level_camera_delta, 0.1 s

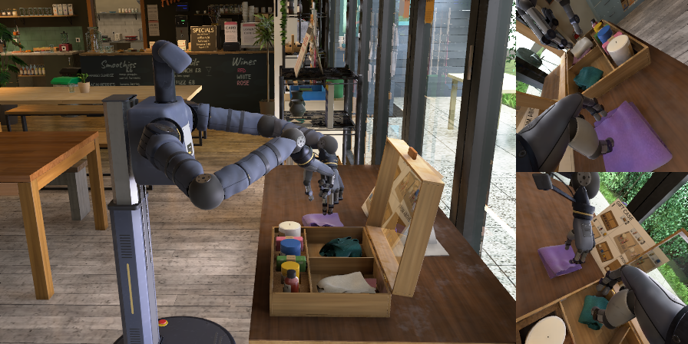R 176 549 1512, 1 100 1, 85 -1 53, 30, tips 15 24 124, 24 69 125, 6 69 125, -10 40 66, -21 39 60. L 228 661 1688, 0 100 9, -3 -9 100, 41, tips 15 -18 124, 24 -74 126, 6 -74 125, -10 -40 66, -22 -39 59. Base. Camera 743, 0 30 95, 100 2 0

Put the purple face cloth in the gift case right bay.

R500500501500500500500t500500500i500500500m500499501r500500500l500500500 L500499522488499500497t500499500i500501500m500501500l500500499 B500500500
